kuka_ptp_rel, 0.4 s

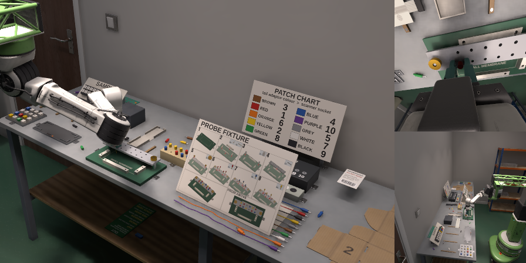R joints 75 69 -115 132 58 -87 63, 689 -74 68, 1 0 -100, 0 -100 0, 21. Torso joints 472. Base. Camera -480 -1333 1079, 71 50 -49, 59 -81 3

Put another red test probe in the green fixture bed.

PTP_REL {A1 0.85, A2 3.69, A3 4.60, A4 0.12, A5 5.72, A6 -0.31, A7 -2.49}
